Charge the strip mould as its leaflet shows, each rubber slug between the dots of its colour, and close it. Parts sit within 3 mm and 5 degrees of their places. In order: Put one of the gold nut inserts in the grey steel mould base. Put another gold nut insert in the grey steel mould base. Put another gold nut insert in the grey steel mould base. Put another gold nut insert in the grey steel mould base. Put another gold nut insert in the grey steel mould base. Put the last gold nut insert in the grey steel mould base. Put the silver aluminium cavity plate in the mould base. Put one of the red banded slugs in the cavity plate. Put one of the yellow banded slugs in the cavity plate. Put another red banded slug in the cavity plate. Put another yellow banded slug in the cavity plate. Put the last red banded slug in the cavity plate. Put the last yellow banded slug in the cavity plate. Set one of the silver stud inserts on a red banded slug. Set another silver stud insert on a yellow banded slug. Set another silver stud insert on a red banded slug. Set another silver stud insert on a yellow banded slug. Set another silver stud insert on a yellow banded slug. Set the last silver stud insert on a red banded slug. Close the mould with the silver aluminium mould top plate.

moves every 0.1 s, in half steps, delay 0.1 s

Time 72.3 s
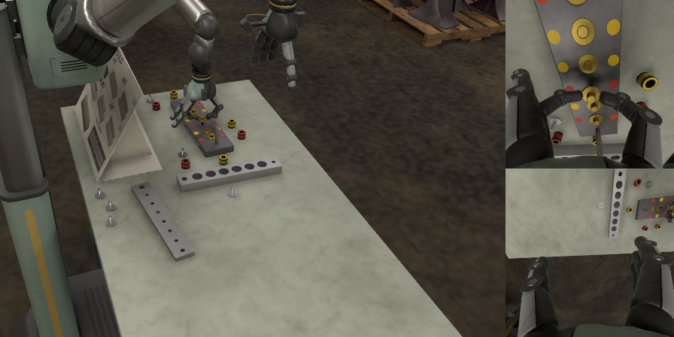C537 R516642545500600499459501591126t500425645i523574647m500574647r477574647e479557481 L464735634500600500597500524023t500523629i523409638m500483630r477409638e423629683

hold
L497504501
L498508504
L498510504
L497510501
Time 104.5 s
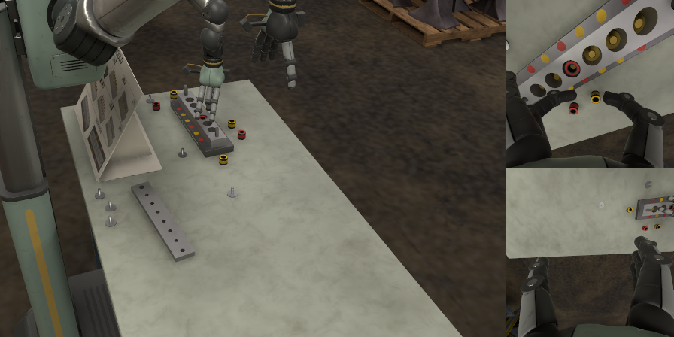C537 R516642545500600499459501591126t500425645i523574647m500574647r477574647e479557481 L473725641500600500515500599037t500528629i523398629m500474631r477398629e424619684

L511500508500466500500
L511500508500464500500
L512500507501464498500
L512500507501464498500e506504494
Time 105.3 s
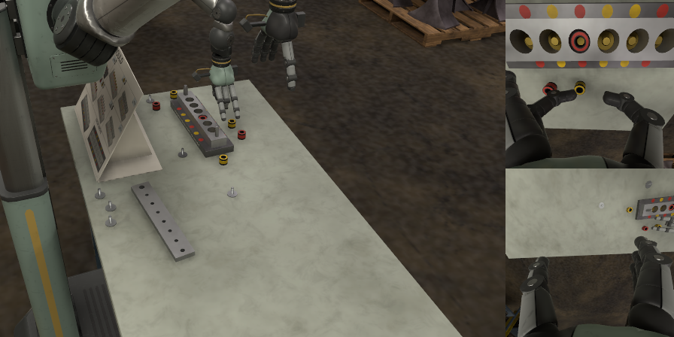C537 R516642545500600499459501591126t500425645i523574647m500574647r477574647e479557481 L479726645500600500461500592037t500528629i523398629m500474631r477398629e426622683

L512502499500464500500
L513504498500464500500
L512506495500466500500
L513506493501464498500
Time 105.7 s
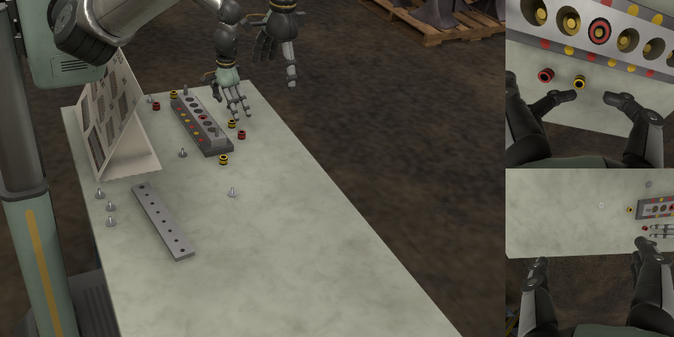C537 R516642545500600499459501591126t500425645i523574647m500574647r477574647e479557481 L482727645500600500438500578037t500528629i523398629m500474631r477398629e427625681

L513506493501464498500
L511506492500464500500
L511506492500466500500
L510506494500472500500
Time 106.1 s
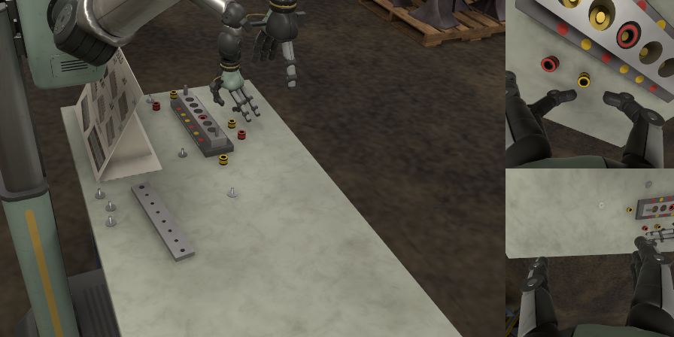C537 R516642545500600499459501591126t500425645i523574647m500574647r477574647e479557481 L486729643500600500419499558037t500528629i523398629m500474631r477398629e429628678

L508508498498478499500
L504510500498486499500
L504510502501490498500
L503510504501494498500
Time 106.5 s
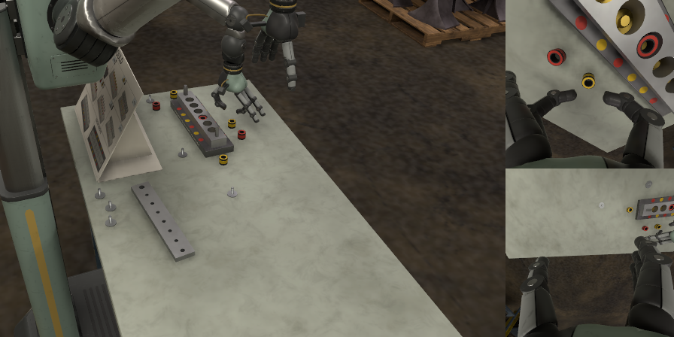C537 R516642545500600499459500591126t500425645i523574647m500574647r477574647e479557481 L488731642500600500410500544037t500528629i523398629m500474631r477398629e430630676

L500510504
L498506504
hold
hold
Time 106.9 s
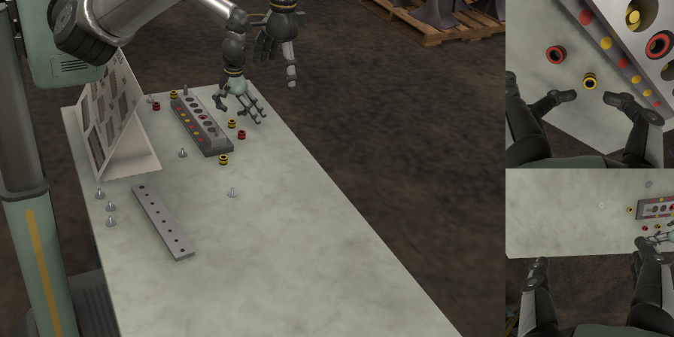C537 R516642545500600499459501591126t500425645i523574647m500574647r477574647e479557481 L489733643500600500409500541037t500528629i523398629m500474631r477398629e430631675

L498520499
L501542498
L500540500
L500524500500500500500e507508488
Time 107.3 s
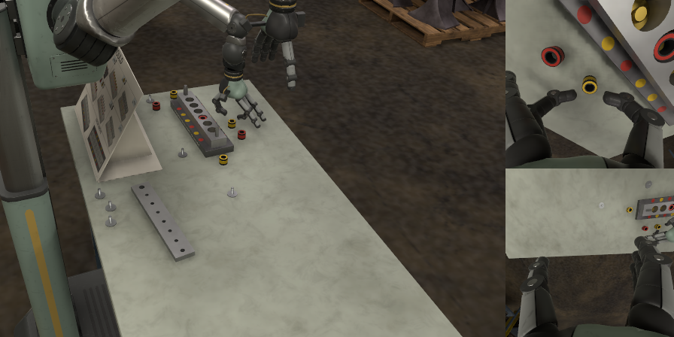C537 R516642545500600499459501591126t500425645i523574647m500574647r477574647e479557481 L489738643500600500409500541037t500528629i523398629m500474631r477398629e431634674

L498510499
hold
L496498500
hold
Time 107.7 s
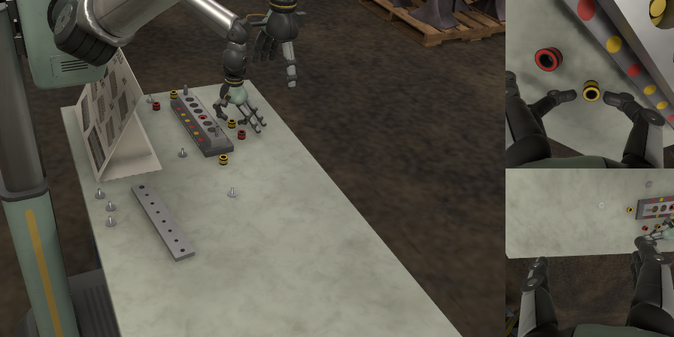C537 R516642545500600499459501591126t500425645i523574647m500574647r477574647e479557481 L489742643500600500409500541037t500528629i523398629m500474631r477398629e431635672

Lt500498500m500502500
Lt500495500m500506500
hold
Lt500496500m500506500
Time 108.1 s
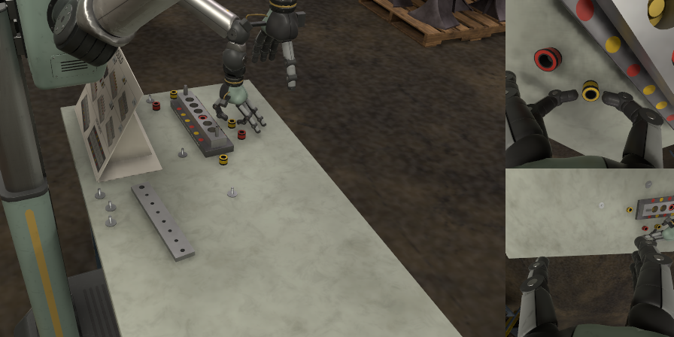C537 R516642545500600499459500591126t500425645i523574647m500574647r477574647e479557481 L489742643500600500409500541033t500526629i523398629m500476631r477398629e431635672

Lt500497500m500506500
Lm500506500
Lt500497499m500506499
Lt500496499m500501499
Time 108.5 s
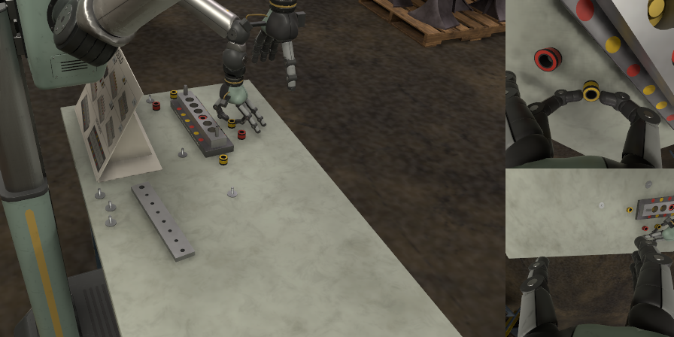C537 R516642545500600499459501591126t500425645i523574647m500574647r477574647e479557481 L489742643500600500409500541021t500522630i523398629m500484631r477398629e431635672

Lt500499499i500501501m500503498r500501501
Lt500498498i500504503m500506497r500504504
Li500506505r500506505
Lt500497499i500506505m500506498r500506505
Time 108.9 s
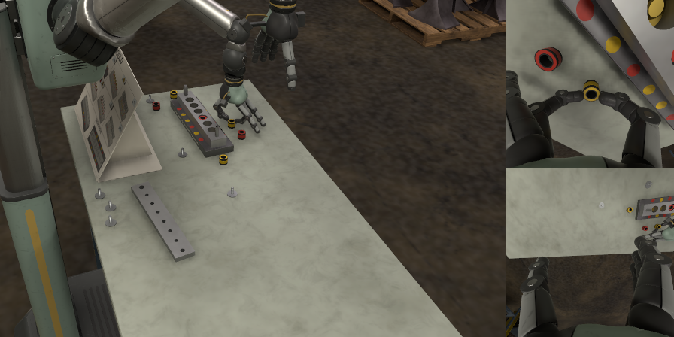C537 R516642545500600499459501591126t500425645i523574647m500574647r477574647e479557481 L489741643500600500409500541020t500522629i523399630m500485630r477398630e431635673

Li500506504r500506505
Lt500495498i500507505m500506497r500506505
Li500507504m500507498r500507505
Li500507504r500505503
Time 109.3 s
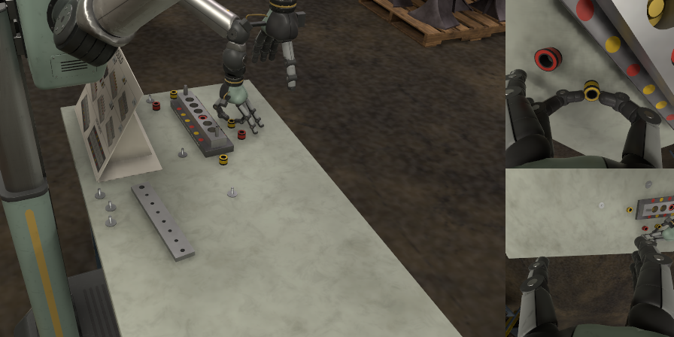C537 R516642545500600499459501591126t500425645i523574647m500574647r477574647e479557481 L489741643500600500409500541019t500522629i523408637m500485630r477407637e431635672

Li500507504r500503502
L497494501r500504503
L497484501i500504503r500505503
L495466502500498500500i500504503r500502501
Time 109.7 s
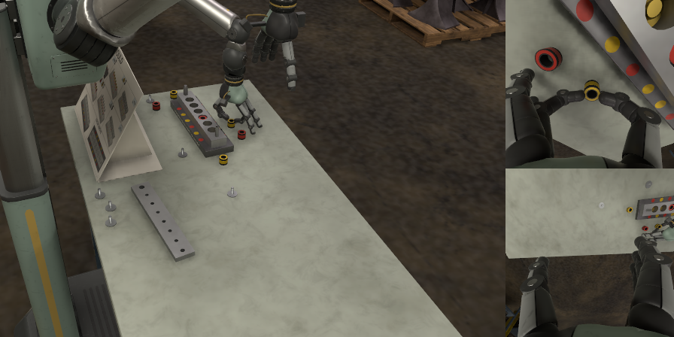C537 R516642545500600499459500591126t500425645i523574647m500574647r477574647e479557481 L489741643500600500409500541018t500522629i523415641m500486631r477411640e431635673

L492444502500496500500i500505503
L477432508500488500500i500506503m500507496r500501500
L458434516500476500500r500503501e474458541
L440448523500466500500r500504502e464456547
